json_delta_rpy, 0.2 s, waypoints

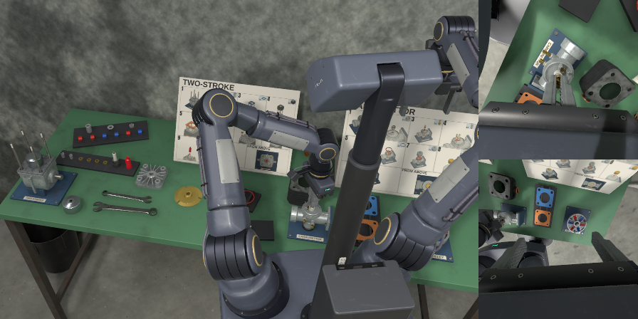R 366 -332 428, 0 0 -100, 0 -100 0, 110. L 335 -65 129, 0 0 -100, 97 25 0, 6. Base. Camera -546 266 1137, 73 -9 -68, -10 -99 2

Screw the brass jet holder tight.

{"right": {"position": {"x": -0.2, "y": -0.1, "z": 0.0}, "rotation": {"roll": -0.1, "pitch": 0.0, "yaw": 0.0}}, "left": {"position": {"x": -0.1, "y": 0.1, "z": 2.4}, "rotation": {"roll": 0.0, "pitch": 0.0, "yaw": -0.1}, "grip": 0.00}}
